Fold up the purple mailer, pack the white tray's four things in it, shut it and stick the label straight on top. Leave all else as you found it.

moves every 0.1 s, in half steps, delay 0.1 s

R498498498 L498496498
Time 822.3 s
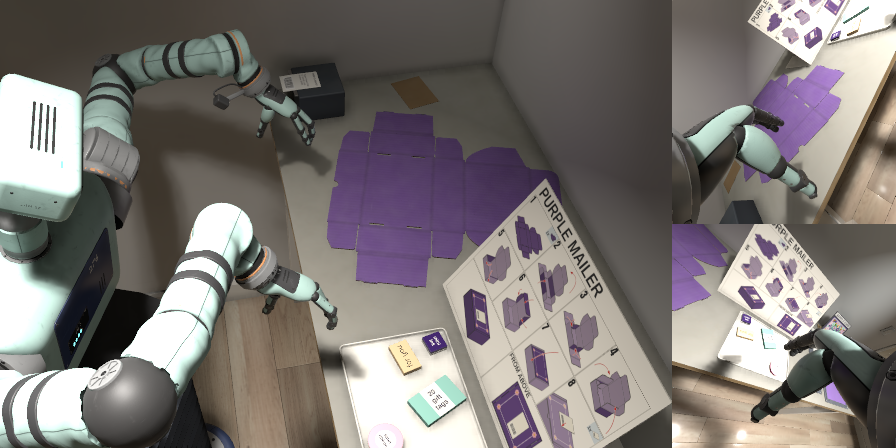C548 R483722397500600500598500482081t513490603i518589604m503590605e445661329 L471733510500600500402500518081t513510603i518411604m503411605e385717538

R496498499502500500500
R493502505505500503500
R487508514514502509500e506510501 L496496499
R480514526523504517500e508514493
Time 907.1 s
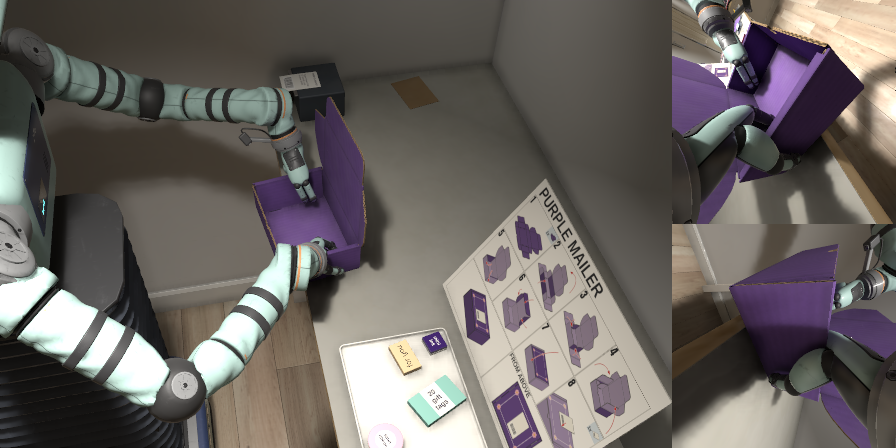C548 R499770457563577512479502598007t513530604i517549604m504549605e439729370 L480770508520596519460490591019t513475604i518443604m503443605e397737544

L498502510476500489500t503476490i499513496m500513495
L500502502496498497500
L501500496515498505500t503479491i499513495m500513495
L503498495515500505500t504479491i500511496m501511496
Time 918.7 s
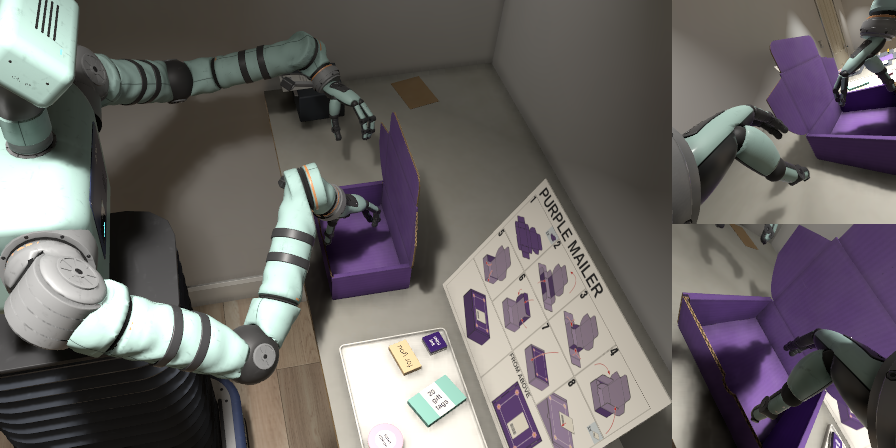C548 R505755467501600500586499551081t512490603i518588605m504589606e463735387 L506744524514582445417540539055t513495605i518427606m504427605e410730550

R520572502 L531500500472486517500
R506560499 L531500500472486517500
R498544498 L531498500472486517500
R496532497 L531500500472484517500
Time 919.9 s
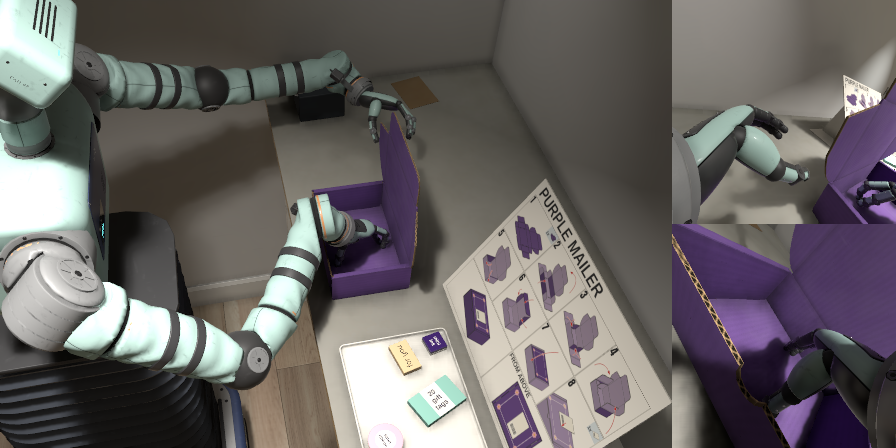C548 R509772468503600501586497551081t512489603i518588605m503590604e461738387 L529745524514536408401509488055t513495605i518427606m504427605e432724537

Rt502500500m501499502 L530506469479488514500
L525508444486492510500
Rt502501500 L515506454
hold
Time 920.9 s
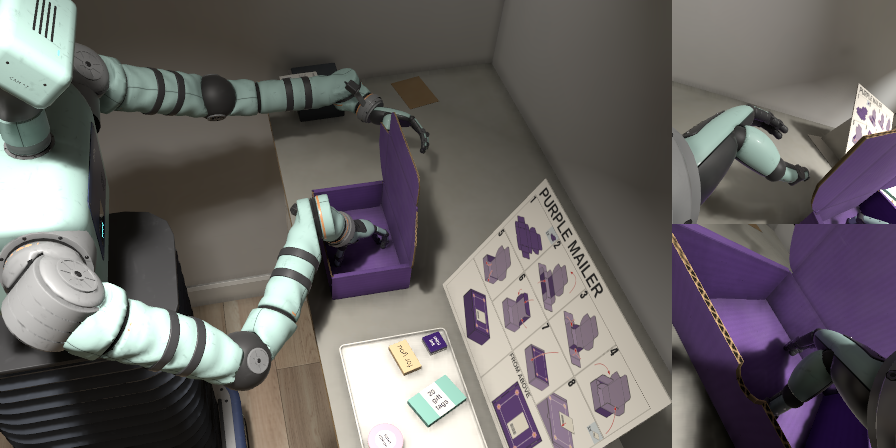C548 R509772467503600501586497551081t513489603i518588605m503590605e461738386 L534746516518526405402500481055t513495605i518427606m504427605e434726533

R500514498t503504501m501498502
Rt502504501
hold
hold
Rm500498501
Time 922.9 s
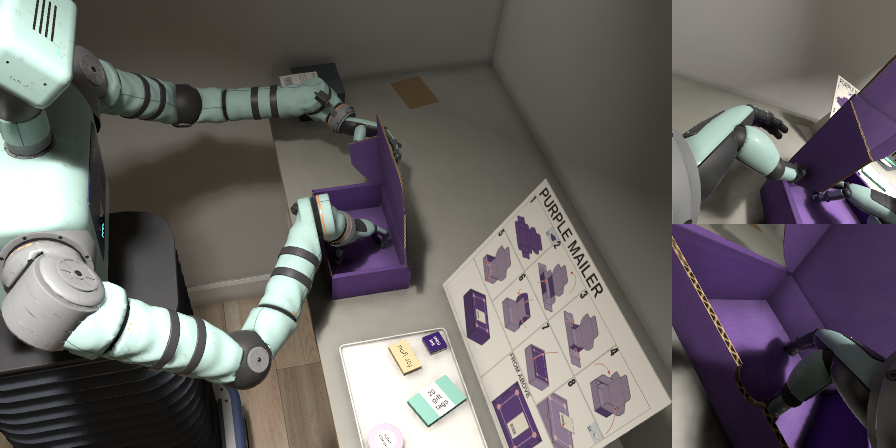C548 R509772468503600501586497551081t513492602i518588605m503590605e461738387 L519744505518526405402500481054t511493604i518427606m504427605e415737541

L506472467t503505500
L506482481
L503494493t502500501
hold
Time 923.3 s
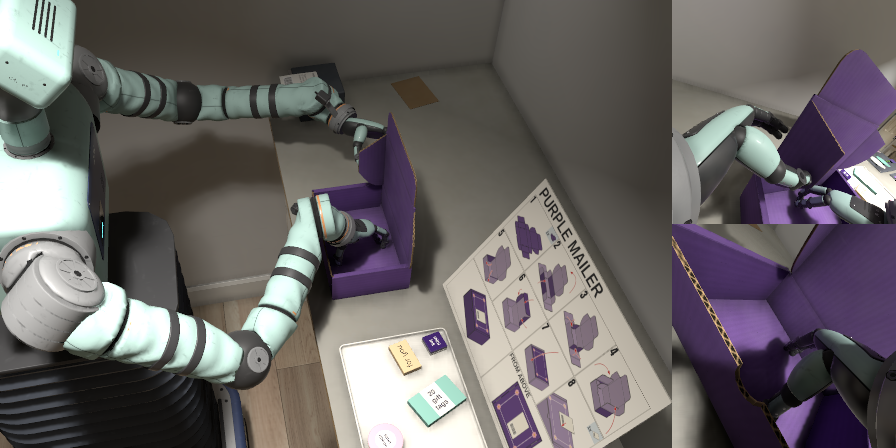C548 R509772468503600501586497551081t513492602i518588605m503590605e461738387 L519740499518526405402500482060t513499604i518427606m504427605e416736541

Lt502497500
Lt502497500
L503496494t500494500i500505500m500505500
Rm501497502 L506494489t499489500i500510500m500511500
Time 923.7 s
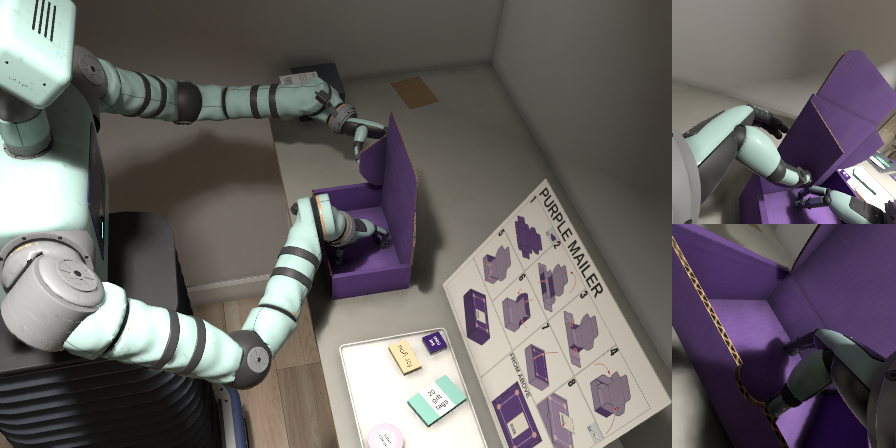C548 R509772468503600501586497551081t513492602i518588605m503590605e461738387 L519740499518526405402500482058t513498604i518427606m504427605e416736541

L509492485t500486500i500511500m500512500
L511490484t500487500i500512500m500512500
Rm501497501 L512490482t500488500i500513500m500512500
L510490481t501499500i500501500m499500500
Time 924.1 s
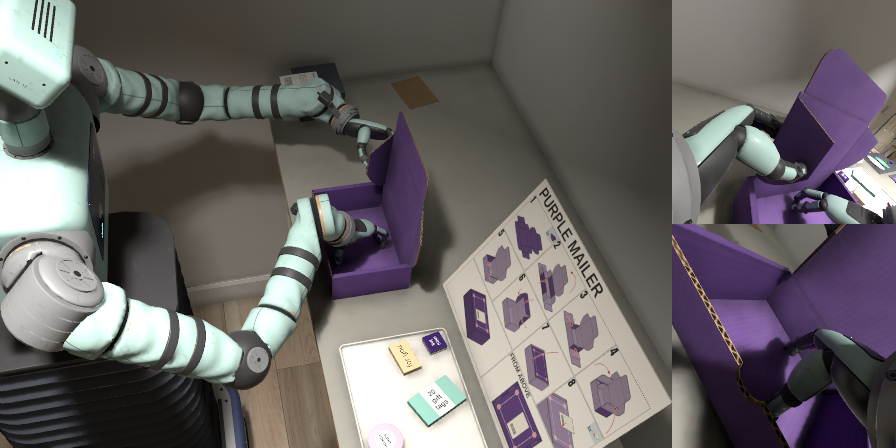C548 R509772468503600501586497551081t513492602i518588605m503590606e461738387 L521738497518526405402500482037t512488604i518438606m504439605e418736540

L505490483t502495499i500502498m500499499
L499490482
L495490485t502491499i500507499m500505499
L490492488t501493500m500505500
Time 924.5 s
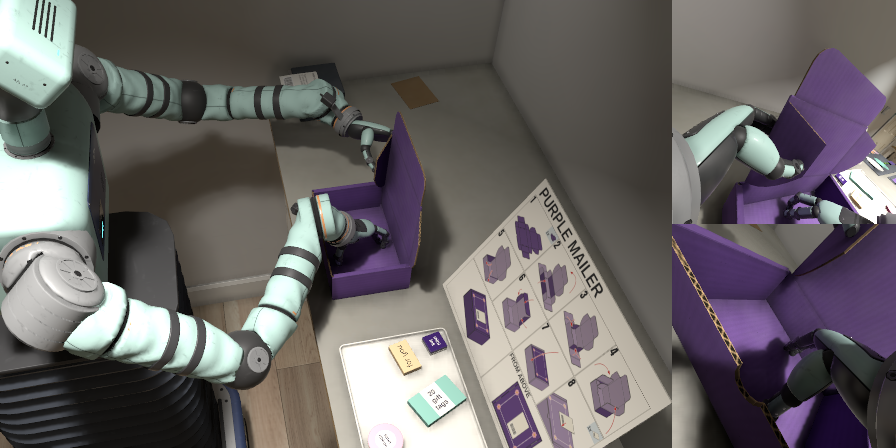C548 R509772468503600501586497551081t513492602i518588605m503590605e461738387 L522736493518526405402500481029t512483604i518442604m504441605e419735540

L486494489i500507500
L483494491t501493499i500506499m500504500
L485494491t502492498i500507498m500505499
Lt502491498i500508498m500506499
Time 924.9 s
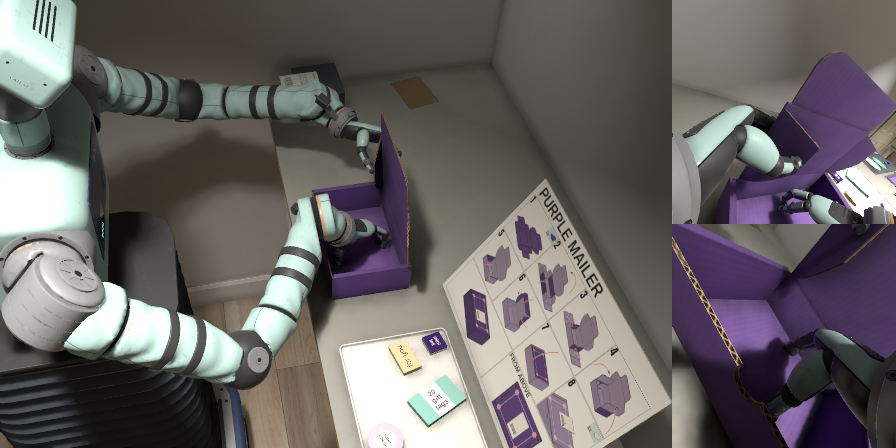C548 R509772468503600501586497551081t513492602i518588605m503590605e461738387 L519735492518526405402500481021t511479604i518446605m504445605e417735542

Lt502491498i500508498m500506498
Lt501492498i500507498m500506498
Lt501491498i499507498m500507498
Lt501492498i499508498
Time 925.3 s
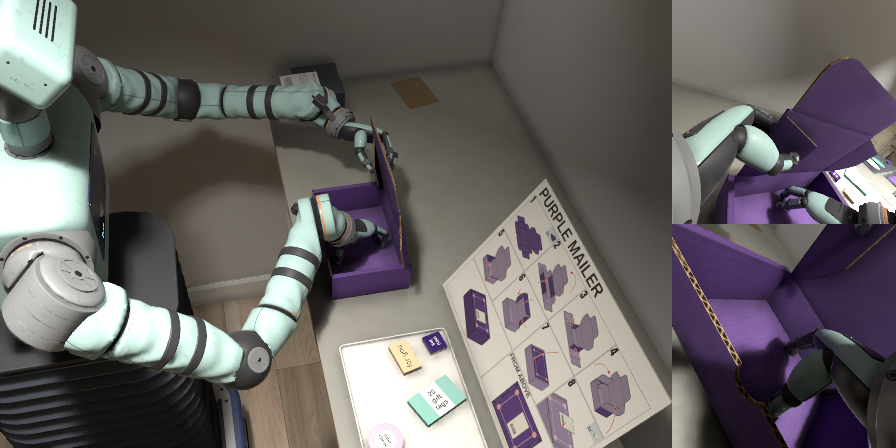C548 R509772468503600501586497551081t513492602i518588605m504590605e461738387 L518735491518526405402500481011t512473603i518451604m503448604e416735542

Lt501491498i499508498m501507498
Lt501491497i500508497m501507497
Lt501489497i500509497m501508497
Lt501488496i500510496m500509497
Lt501487495
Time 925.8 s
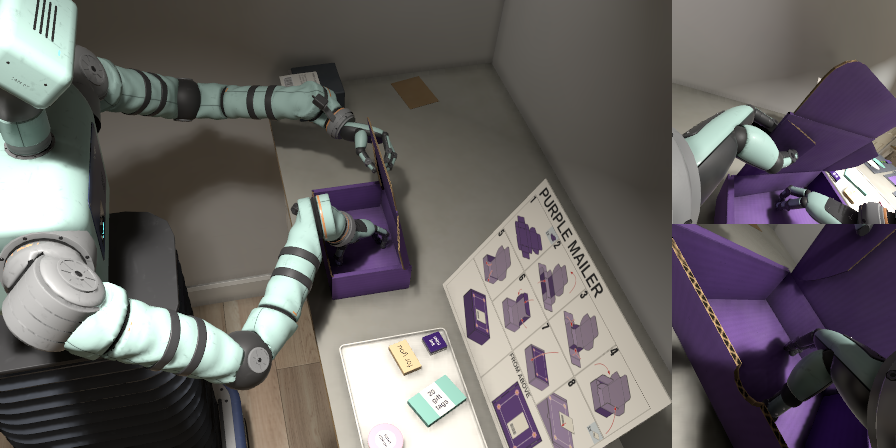C548 R509772468503600501586497551081t513492602i518588605m504590605e461738387 L518735491518526405402500481004t512470603i517455604m504452605e416735542

Lt502485494i499512495m500510496
Lt502484494
Lt501487496i500509497m500508497
Rm501498502 L500498500t501495499i500503499m500502499
Rt499502501 L499498504t501500500i501499500m500499500
L498498508t500501500i500498500m500498500
Rm501498501 L498498512t500502499i500498499m500498499
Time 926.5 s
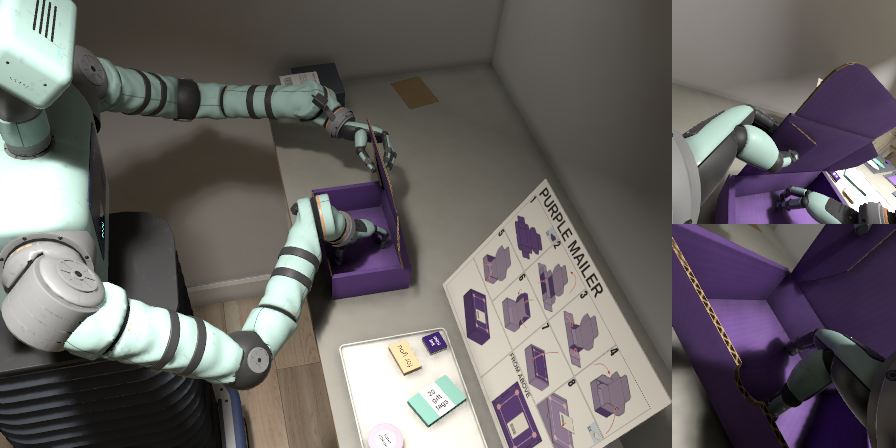C548 R509772468503600501586497551081t513492603i518588605m504590606e461738387 L518735492518526405402500481009t512472604i518452605m503449606e416735542

Rt499502500 L495498515t500502499i500499499m500499499
L495500517t500505500i500494499m500495499
L495500517t501512501i500487500m500488499
L496500520t502516501i500483500m501486499
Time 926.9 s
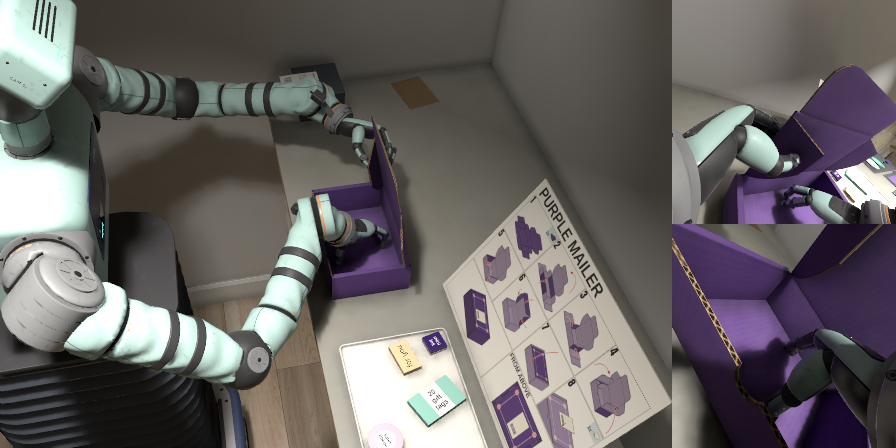C548 R509772468503600501586497551081t513492602i518588605m504590605e461738387 L517735494518526405402500481020t511477603i518446605m503444605e415735543

L496500522t502516500i500485499m501488499
L493498525t501510500i500492500m500495500
L490498531t500501500i500500501m500501500
L489498535t500497501i500504501m500503501
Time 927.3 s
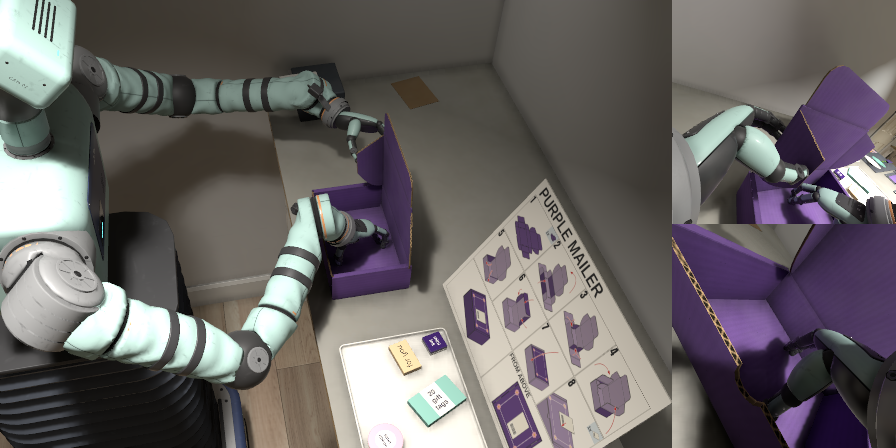C548 R509772468503600501586497551081t513492602i518588605m504590605e461738387 L515735501518526405402500481050t513493604i518430605m504431605e412735545

L489498537t500495500
L489498535t500496500
L494498521
hold
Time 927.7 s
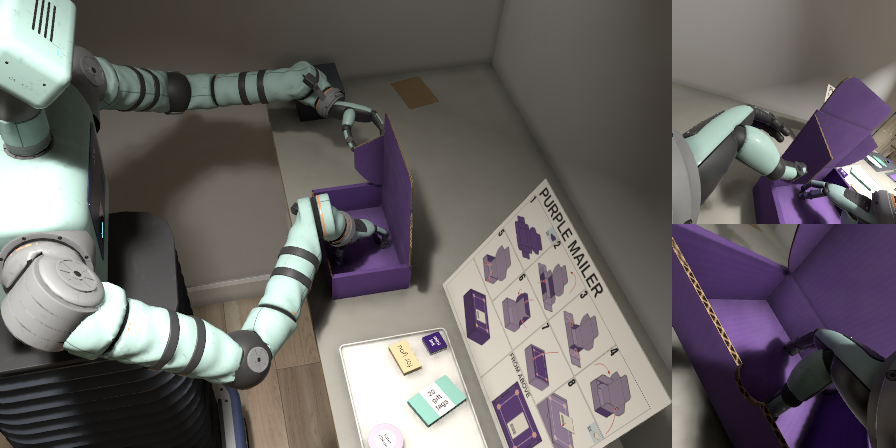C548 R509772468503600501586497551081t513492602i518588605m504590605e461738387 L513735508518526405402500481042t513488604i518434605m504434605e410734547

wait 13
Rm500497501
hold
hold
R491470492t499505502i500498500m501496501 L457496492t500501500i500498500m500499500
R485426485499500504500t500513503i500493501m500492501 L412492483t500507500i500493500m500493500
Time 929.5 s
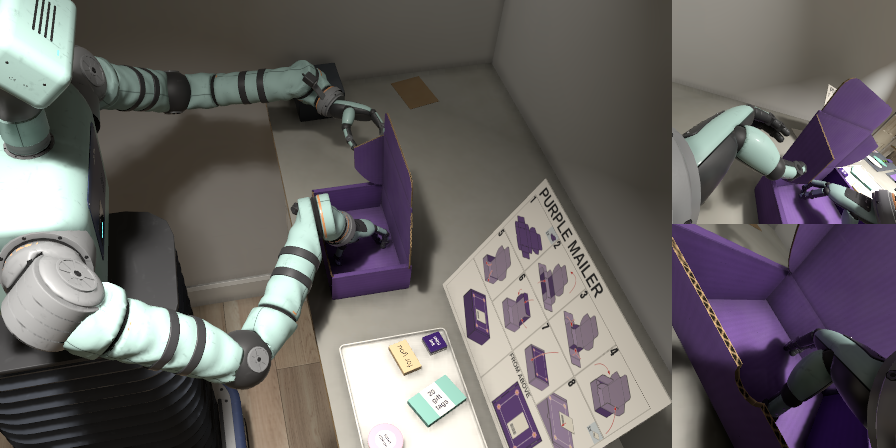C548 R509772467502600501586498551081t513493602i518588605m503590605e461738386 L512735508518526405402500481041t513488604i518434605m504434605e406735548

R484398479504500503500t500511502i500489501m500489500e517482487 L392488477t500512500i500487500m500487500
R484398466507502503500t500507500i500492499m500490499 L388488477t500517500i500484500m500483500
R496426446519504508500m500491499 L391488475502504498500t500517499i500487500m500483500
R509460431528506512500t500502500i500501499m500495500 L403492473506506499500i500492499
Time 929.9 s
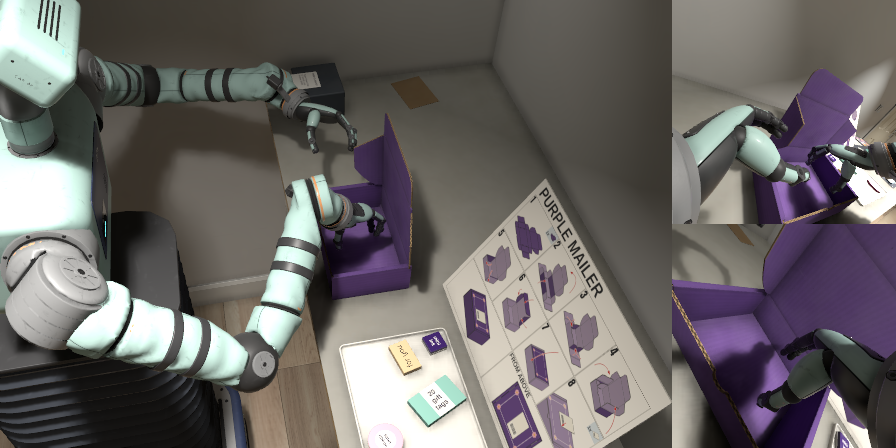C548 R506752462499600506587498550060t513504605i517575606m504577605e463736380 L489734504519527405402500481070t513502605i518419606m504419606e384733555

R517480422532508512500t500499500i500501500m500499500 L444498473517510497500i500494499
R519486422534508513500t500505500i500497500m500499500 L486504475527514495500t500502499
R519488424534508515500t500501500i500498500 L508508479532518494500
R518488426532508514500t500502500 L514508482532518494500
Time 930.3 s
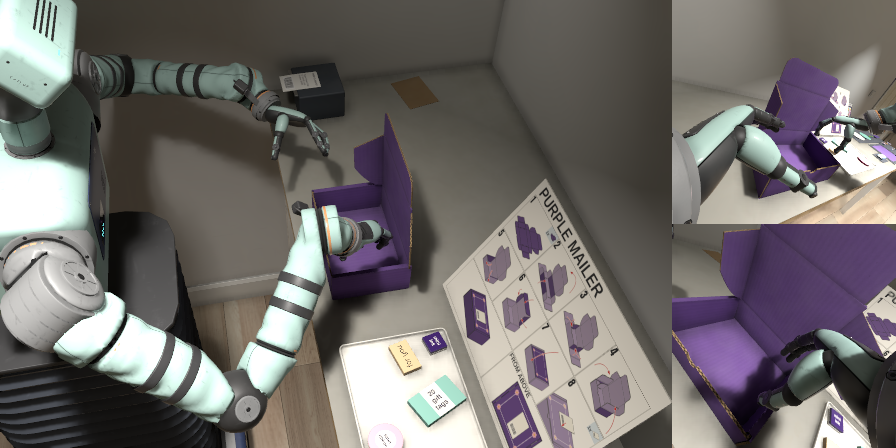C548 R510748447491595530590495544056t513506604i517574605m504574605e458740364 L480735499512541409401505489081t513510603i518413605m504411606e383729558

R514488425532508512500t500499500i500499500 L516506481532516492500
R512488425534508513500 L516506481534516492500
R514488425534508513500 L514508480534516494500
R518490430534508513500 L516508481532516494500
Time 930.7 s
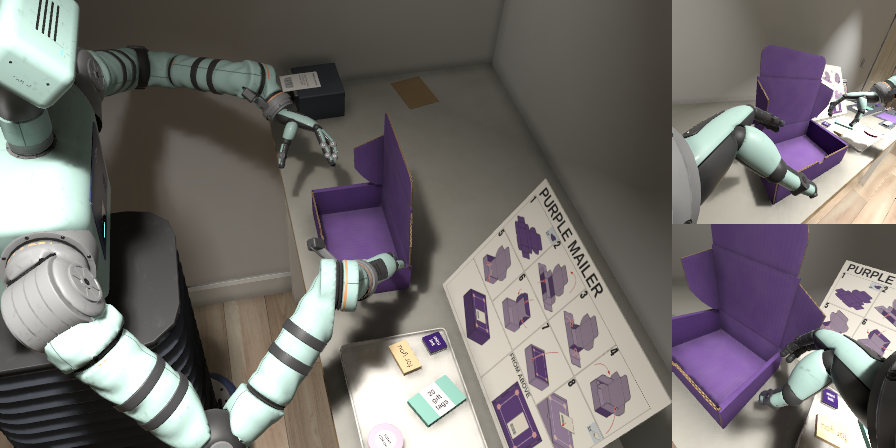C548 R513746433485585551592494538055t513506604i517573605m504574605e452742354 L483737496505559419401511502081t513510603i518413605m504411606e390726559

R528494448534508513500e476512487 L516508481532516492500
R539496469532508512500e492512511 L516508481534514492500
R552500494532508512500 L516508481534514494500
R563504512532508512500 L516508481532516494500
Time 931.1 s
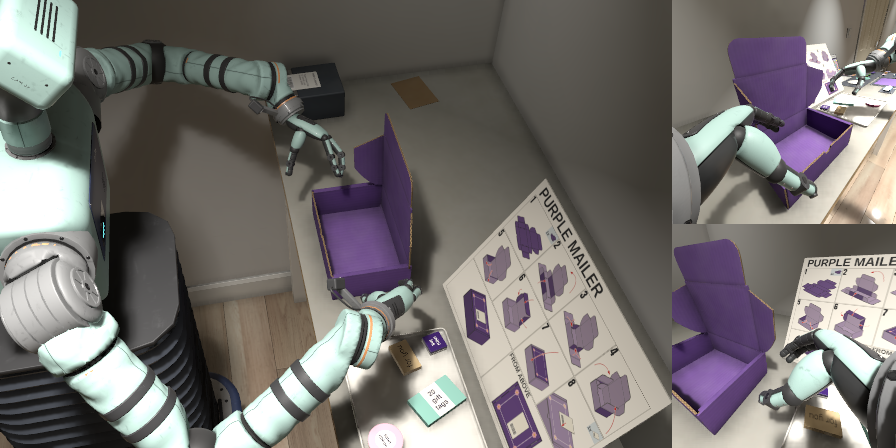C548 R521744422481565574595495530055t513506604i517573605m504574605e447744351 L487741492499579439403514518081t513510603i518412605m504411606e403722558

R567504521532508512500 L516508481532516494500
R566504525532508512500 L514508480532516494500
R566504525532510512500 L514508478532516492500
R562504528533510510500 L514508478532514492500
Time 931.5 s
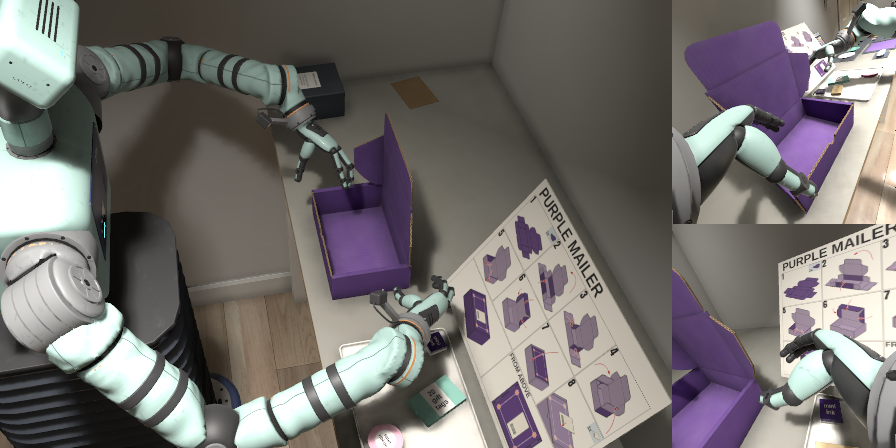C548 R536745427479542588597498524055t513506604i517573605m504574605e455742363 L491744488497591460406512533081t513510603i518412605m504411606e413719556

R539508550525508507500 L514508480534514494500
R515510570513504505500 L512510480534516494500
R502506551506502503500 L512510478532516492500
L518512479530514493500
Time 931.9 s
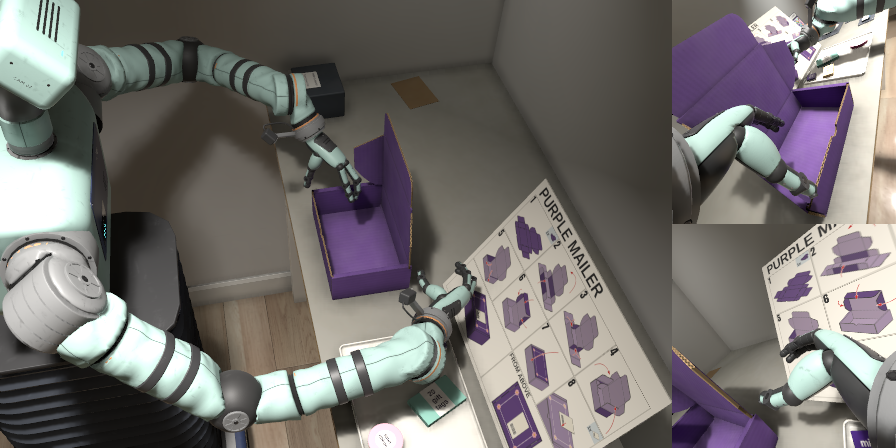C548 R544746439481526595598500520055t513506604i517573605m504574605e458741374 L495747485498599484412506546081t513510603i518412605m504411606e423717551

L537534489523512494500
L551556498515508497500
L546572503
L532580504502500498500
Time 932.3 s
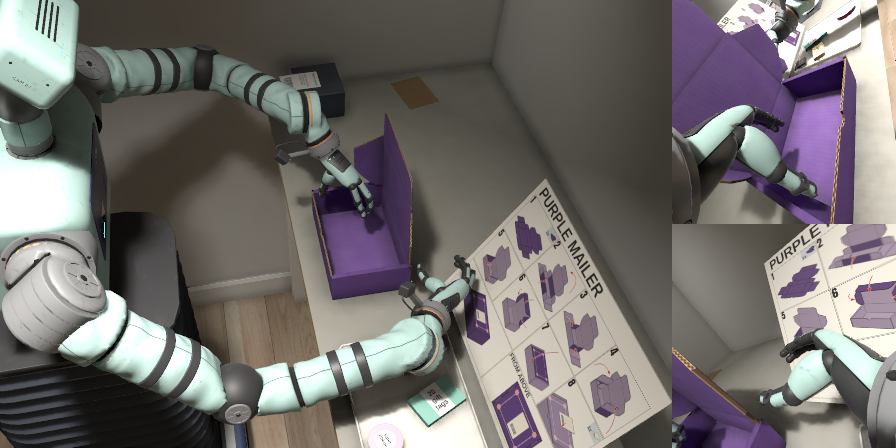C548 R544746439482526595598500519055t513506604i517573605m504574605e458741374 L503754483500600499415501553081t513510603i518412605m504411606e428719545

L513570505
L502556502
L496542499
L496530499
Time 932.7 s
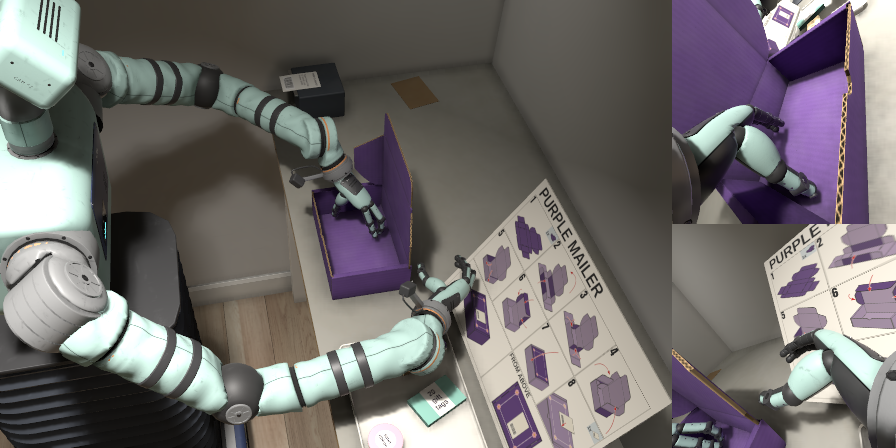C548 R544747439482526595598500519055t513506604i517573605m504574605e458741374 L507770484501600500416501554081t513510603i518412605m504411606e428725540

L498518500m500499500
hold
hold
L498514502
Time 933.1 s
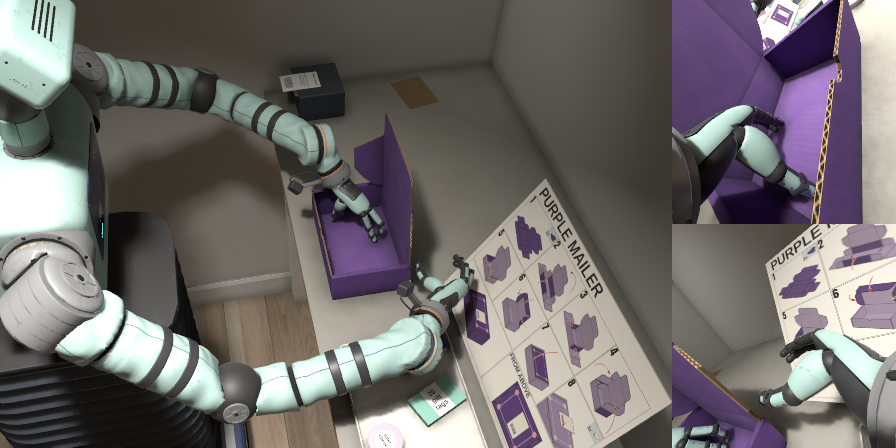C548 R543746439482526595598500519055t513506604i517573605m504574605e458741374 L507772484503600499415503553081t513511603i518412605m503411604e427727540

L498514502
R502498500
hold
R502498500 Lt500499500m500498502
hold
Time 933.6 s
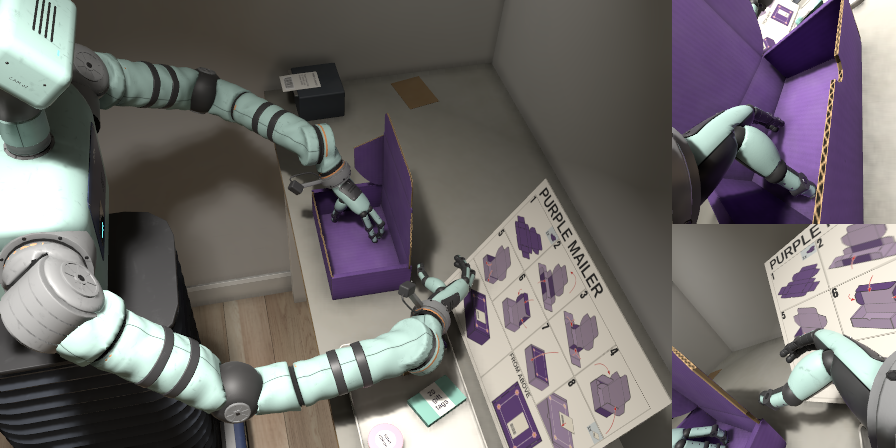C548 R544746439482526595598500519055t513506604i517573605m504574605e459740375 L507772484503600499416503553081t513511603i518412605m503411604e427727540

hold
Lt500498500
hold
Lt500496501
Lt500496501m500498501
Lt500495501
hold
R500498500 Lm500498501
R483500503
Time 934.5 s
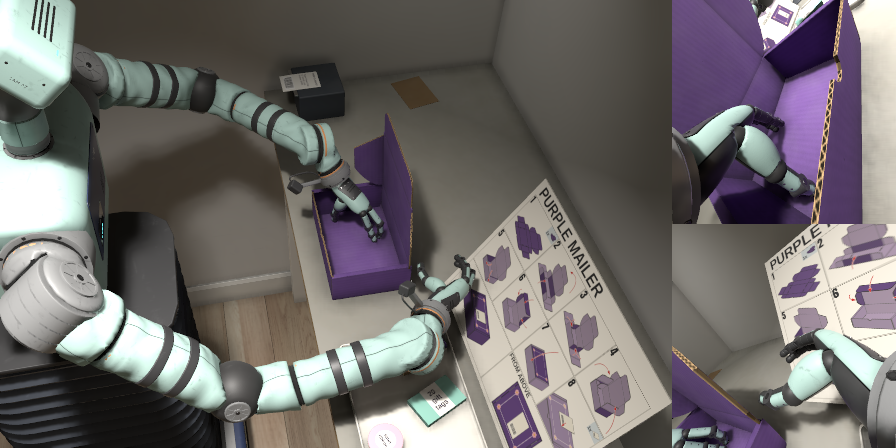C548 R544746439482526595598500519055t513506604i517573605m504574605e459740375 L507772484503600499416503553081t513509603i518412605m503410606e427727540

R462502507
R453504509
R456502508 Lm500497500
R461498513500500500500
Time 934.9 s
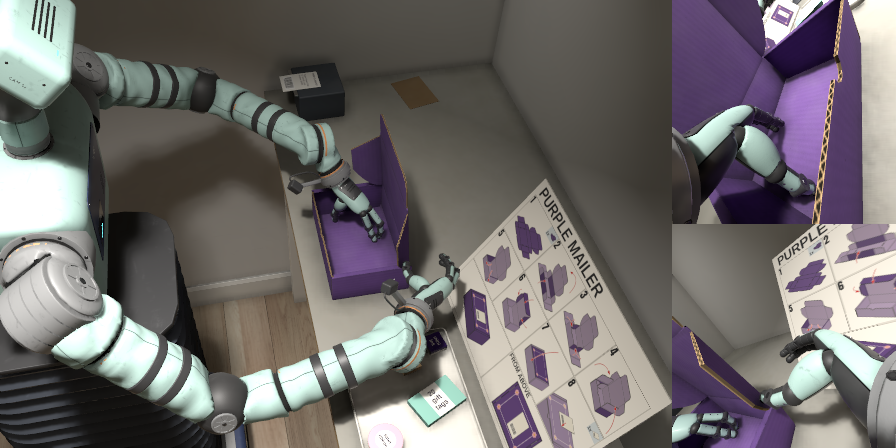C548 R535747441482526595598500519052t512509604i517573605m504574605e451747372 L507772484503600499416503553081t513509603i518412605m503411606e427727540

R464492520t501496500
R470484527t501494500e482514509
R478476530t502493500
R486472532t502493500
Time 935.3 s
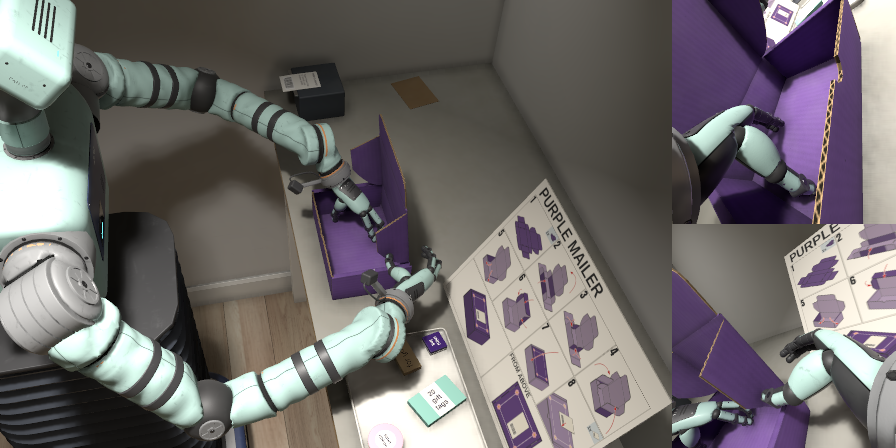C548 R529745445482526595598500518053t511508604i517573605m504574605e448749372 L507772484503600499416503553081t513509603i518412605m503411605e427727540

R492472533
R498480522t502497500
R500492508t502499500
Rt503501500
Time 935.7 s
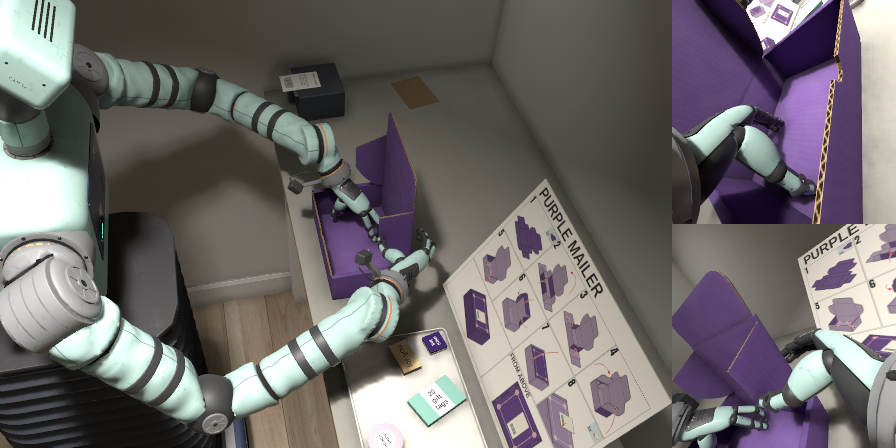C548 R527740450482526595598500519059t512502604i517573605m504574605e448749374 L507772484503600499416503553081t513509603i518412605m504410605e428727540

hold
Rt503502501
R502496502t501505500i500496500m500496500
R502492509t500511500i500490500m500490500 Lt501497500
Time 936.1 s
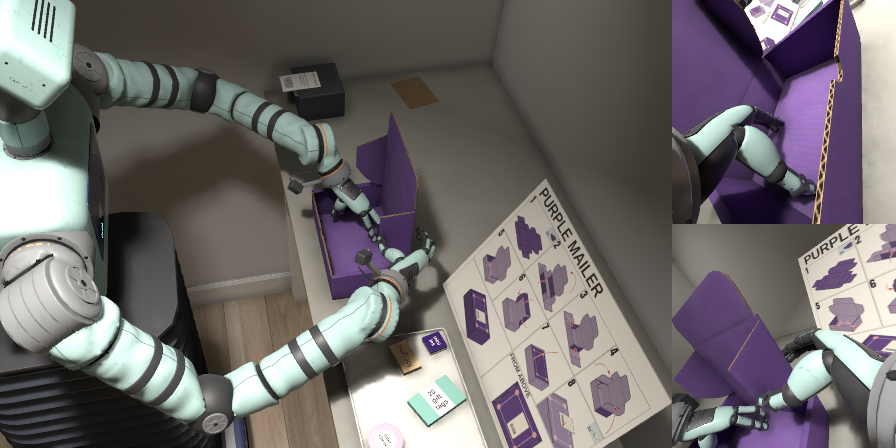C548 R527740450482526595598500519057t513503604i517573605m504573605e448749374 L507772484503600499416503553081t513509603i518412605m504410605e428727540

R503490515t500512500i500488500m500488500
R502490519t500512500i500488500m500488500
R502490519t501503500i500499500m500500499 Lm500497501
R502490519t502510499i500496499m500500499
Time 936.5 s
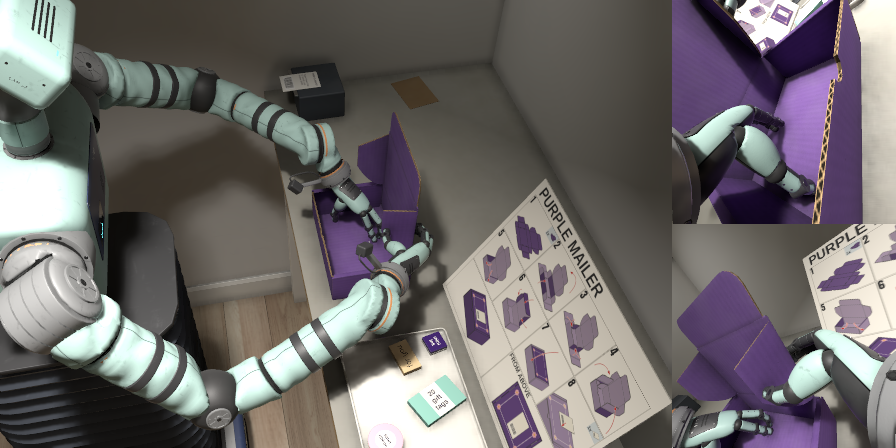C548 R527738454482526595598500519036t511513605i517562606m504562605e450748376 L507772484503600499416503554081t513509602i518412605m504410605e427727540

R501490516t502507499i500498499e508492500
R497490514i500495499m500497500e508492491
R492490511i500495499m500496500e504496491 Lm500497500
R487492506t501504500i500494499m500496500
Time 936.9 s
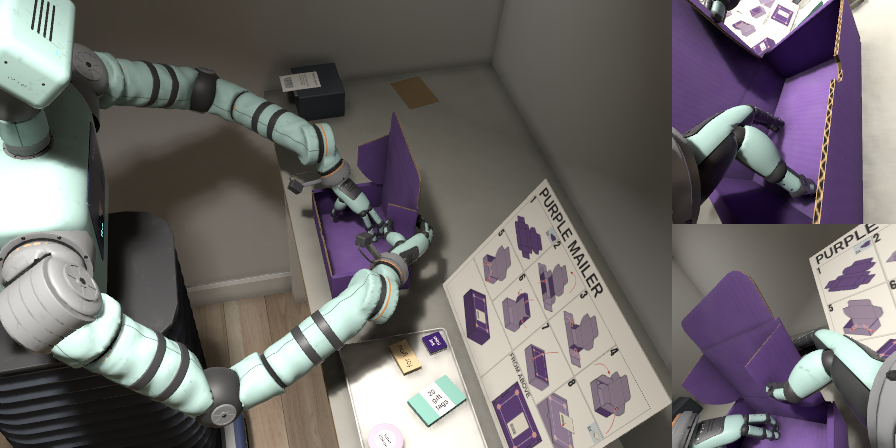C548 R527737457482526595598500518030t512518604i517560605m504561605e451747375 L507772484503600499416503554081t513508602i518412605m504410605e427727540

R483494503t501505499i500494499m500496500
R481494503t501507499i500494499
R483494503t502508499i500494499m500496499
Rt502508499i500493499m500495499
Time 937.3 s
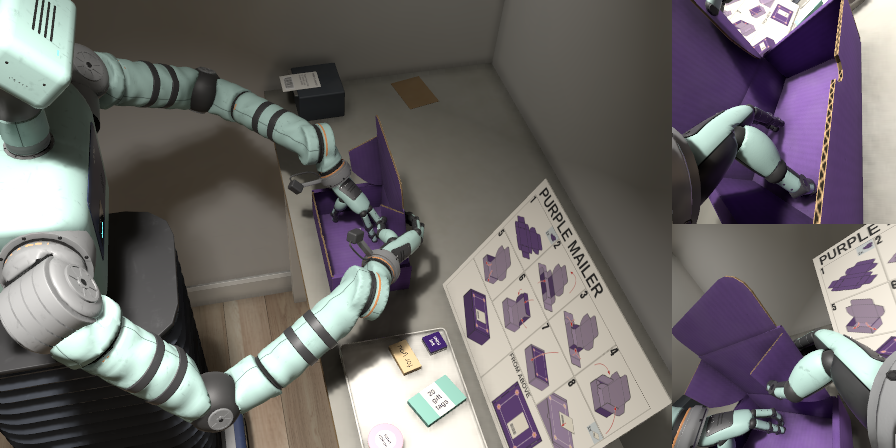C548 R523736458482526595598500518024t511521603i517557604m504559605e450748374 L507772484503600499416503554081t513508602i518412605m504410605e427727540

Rt502508499i500492499m500493499
Rt502508498i500490498m500492498
Rt501508498i500489498m500491498 Lm499496501
Rt501509498i500489497m500491497
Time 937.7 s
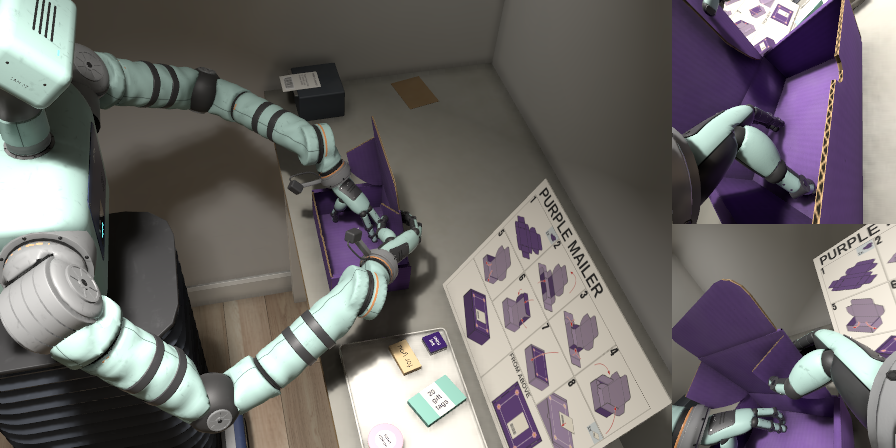C548 R523736458482526595598500518017t512527603i517554605m503557605e449748374 L507772484503600500415503553081t513508602i518412605m504410605e427727540

Rt501509498i500489497m501491498
Rt501509497i500489496m501491497 Lm498496500
Rt500509497i500489496m501490497
Rt500509497i499489496m500491497
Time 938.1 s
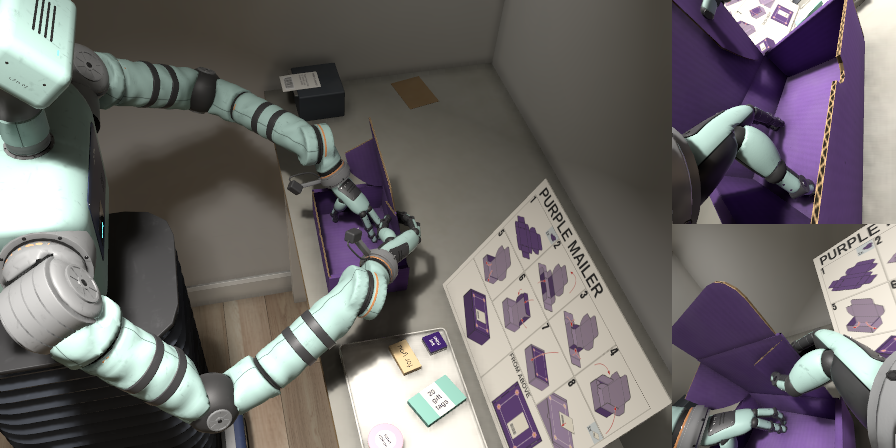C548 R523736458482526595598500518005t513532602i518549603m504552604e449748374 L507772484503600500415503553081t512508602i518412605m504407605e427727540

Rt500509497 Lm498500500
Rt501512495i499489496m500492497 Lm498501500
Rt501514495m500491497
Rm501492497 Lm498502501
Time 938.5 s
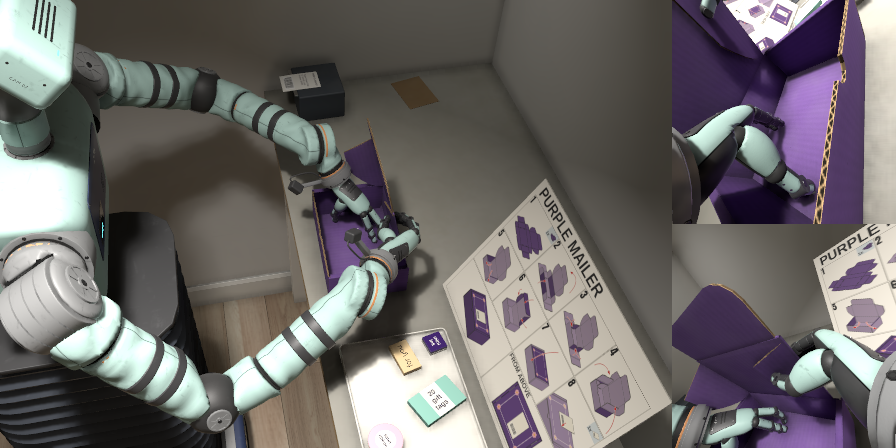C548 R523736457482526595598500518005t512531602i517547603m503550604e449748374 L507772484502600500416502554081t513509602i518412605m503407604e428727540

R498500500t501506498i500495499m500496499 Lm498503501
Rt501500500i500501500m500501500 Lt502497501
R501500496t500499500i500501500 Lm499504502
R502500490t500498499i500502499m500502499 Lm499505502
R501500484t500498499i500501499m500502499 Lt502497501
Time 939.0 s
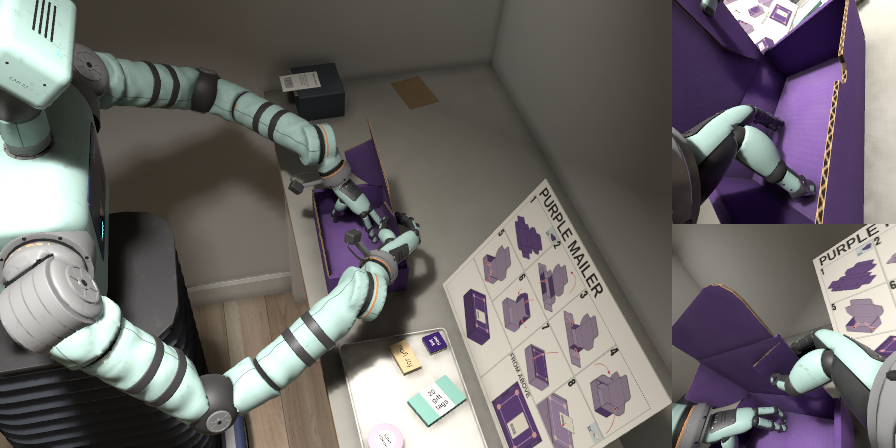C548 R523736457482526595598500518011t512529603i517551604m503554605e449748373 L507772484502600499416502554081t513509602i518412605m503407605e428727540

R501498482t500497500i500502499m500502499 Lm499506502
R502498480t500488501i500510500m500509500
R502500480t501484501i500514500m500512500 Lm499507502
R502500478t501484501i501514501m501512500
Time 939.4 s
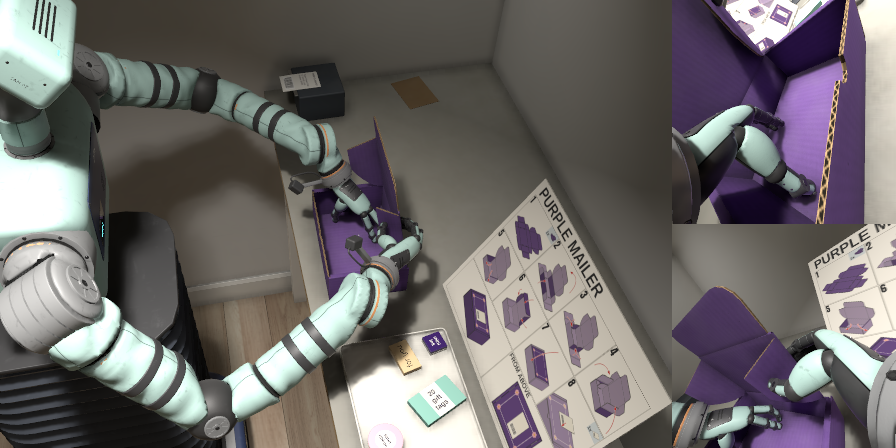C548 R523736453482526595598500518031t512518604i517561604m503563605e448748371 L507772484502600499416502554081t513509603i518412605m503408605e428727540

R503498476t502488501i501511501m501508500 Lm499507502
R502498470t501497501i501502501m500501501 Lm499508502
R501498464t500502500i500500501m500500501
R502498460t500513499i500494500m500498500 Lm499509502
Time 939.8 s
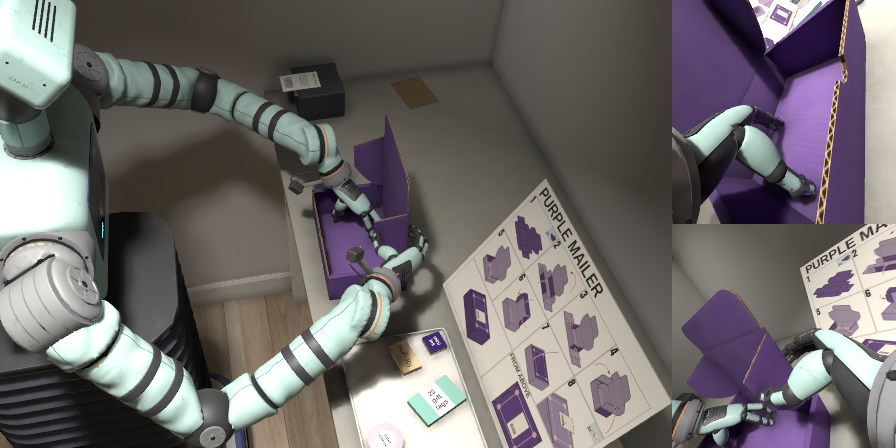C548 R523736446482526595598500518048t513509605i518570606m504570605e448748366 L507772484502600499416502554081t513509603i518412605m503408605e428727540

R502498460t501522497i499488499m500494499
R501498474t502530492i499482496m500491498 Lm499510502
Rt500494501i500501500m500498500
hold
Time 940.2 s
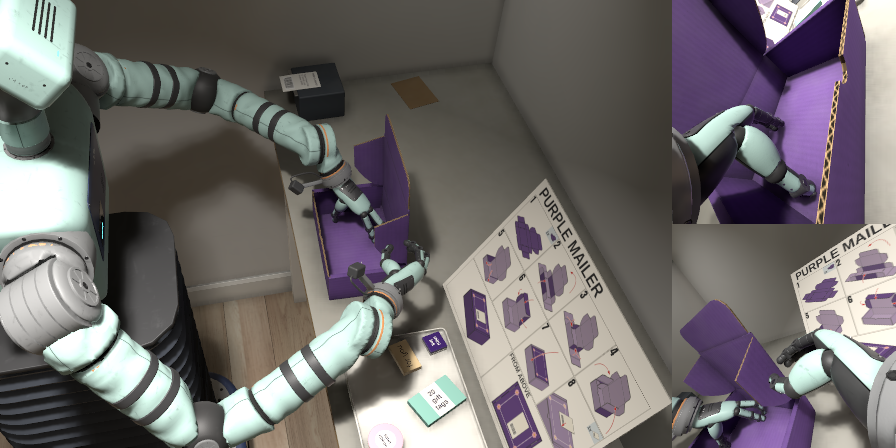C548 R524736440482526595598500518014t514533601i517556604m504563604e447748362 L507772484502600499416502554081t513509603i518412605m503408605e428727540

Lm499511502
hold
hold
Lm499512503
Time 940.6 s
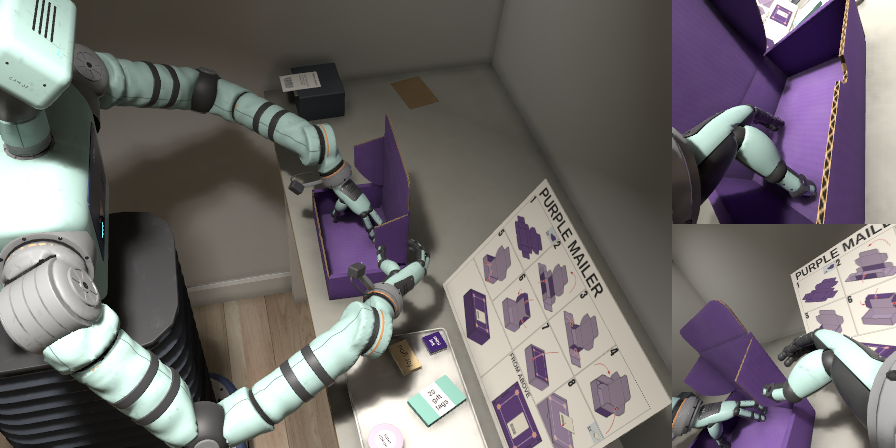C548 R524736440482526595598500519039t513513605i518565605m504565605e447748362 L507772484502600499416502554081t513509603i518412605m503409605e428727540

hold
hold
Lm499513502
hold
Lm500513502
hold
Lm500513502
hold
Lm500514502
hold
hold
hold
hold
Lm500515502
hold
hold
hold
hold
hold
Lm499516502
hold
hold
hold
Lm500516502
hold
Lm500517502
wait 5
Lt501497500
hold
Lm500518501
hold
hold
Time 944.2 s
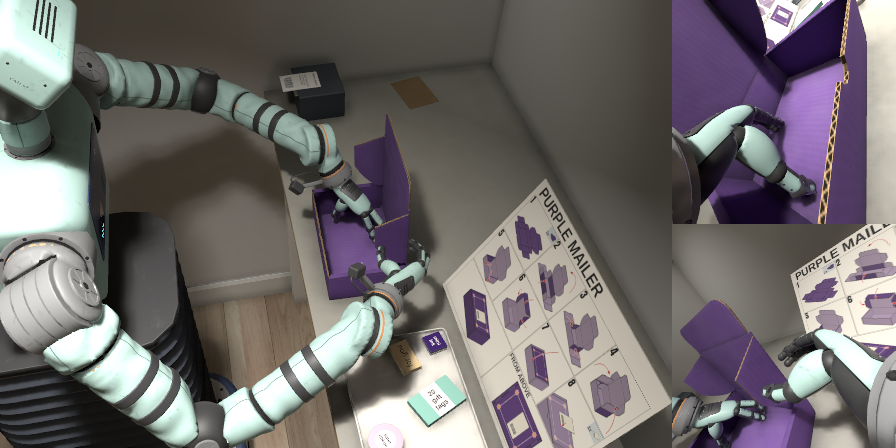C548 R524736440482526595598500519040t513513605i518565605m504565605e447748362 L508772483503600499416503554081t513509602i518412605m503413605e428727540

Lm500514502
Lm500512502
Lm500509502
R497498493493498497500t500495500i500505500m500505500 Lm500508502
R492496478480498490500t500490500i500510500m500510500 Lt500498501m500507503
